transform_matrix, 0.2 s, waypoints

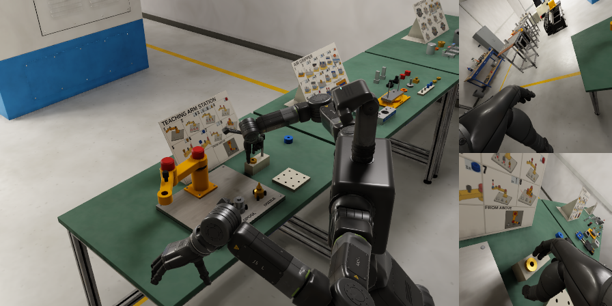R 437 -511 99, 0 0 -100, 2 -100 0, 62, tips 15 8 124, 24 85 125, 6 85 125, -10 40 66, -21 39 60. L 401 478 383, 0 0 -100, -100 1 0, 96, tips 15 12 123, 21 -106 124, 4 -106 125, -13 -107 122, -28 -104 102. Base. Camera 83 1227 1234, 21 -82 -53, -97 -23 -3
right matrix: 1.000 0.025 -0.002 0.437 0.025 -1.000 0.005 -0.511 -0.002 -0.005 -1.000 0.099; gripper: 0.062; thumb: 0.015 0.008 0.124; index: 0.024 0.085 0.125; middle: 0.006 0.085 0.125; ring: -0.010 0.040 0.066; little: -0.021 0.039 0.060
left matrix: -0.007 -1.000 0.003 0.401 -1.000 0.007 0.002 0.478 -0.002 -0.003 -1.000 0.383; gripper: 0.096; thumb: 0.015 0.012 0.123; index: 0.021 -0.106 0.124; middle: 0.004 -0.106 0.125; ring: -0.013 -0.107 0.122; little: -0.028 -0.104 0.102
base: 0.000 0.000 0.000

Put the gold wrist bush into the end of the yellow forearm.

right matrix: 1.000 0.000 0.001 0.430 0.000 -1.000 -0.004 -0.536 0.001 0.004 -1.000 0.084; middle: 0.006 0.086 0.125
left matrix: 0.001 -1.000 0.000 0.401 -1.000 -0.001 -0.001 0.477 0.001 0.000 -1.000 0.383
base: 0.000 -0.001 0.000
